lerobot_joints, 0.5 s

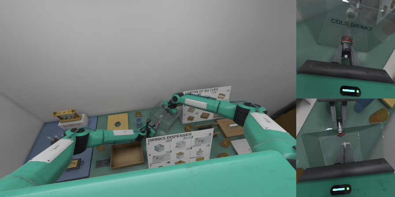R joints 52 39 -83 77 89 -54 75, 588 -195 131, -4 42 -91, 73 63 26, 5. L joints 45 9 -107 68 -29 -22 -83, 538 -128 50, 51 -64 -57, -76 -64 3, 20. Torso joints 911. Base. Camera 133 -12 898, 64 -8 -76, -13 -99 0
{"right_j1.pos": 52.3, "right_j2.pos": 39.5, "right_j3.pos": -83.4, "right_j4.pos": 76.9, "right_j5.pos": 89.4, "right_j6.pos": -54.0, "right_j7.pos": 74.8, "right_grip.pos": 4, "left_j1.pos": 45.3, "left_j2.pos": 9.4, "left_j3.pos": -107.0, "left_j4.pos": 67.9, "left_j5.pos": -28.6, "left_j6.pos": -22.0, "left_j7.pos": -83.1, "left_grip.pos": 18, "t1.pos": 910.6, "forward.pos": 0.0, "left.pos": 0.0, "turn_left.pos": 0.0}

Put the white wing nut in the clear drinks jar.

{"right_j1.pos": 50.1, "right_j2.pos": 32.4, "right_j3.pos": -81.6, "right_j4.pos": 61.5, "right_j5.pos": 97.2, "right_j6.pos": -60.5, "right_j7.pos": 63.7, "right_grip.pos": 0, "left_j1.pos": 45.1, "left_j2.pos": 9.2, "left_j3.pos": -106.8, "left_j4.pos": 67.6, "left_j5.pos": -29.0, "left_j6.pos": -21.8, "left_j7.pos": -82.9, "left_grip.pos": 0, "t1.pos": 910.6, "forward.pos": 0.1, "left.pos": -0.2, "turn_left.pos": 0.0}
